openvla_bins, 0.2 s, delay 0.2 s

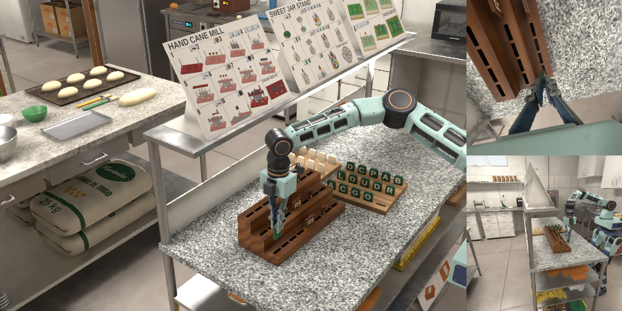R 136 210 1504, 3 88 47, 74 30 -60, 8. Base. Camera 1046, -4 -88 -48

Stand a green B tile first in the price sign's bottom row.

128 132 130 128 128 128 0 128 128 128
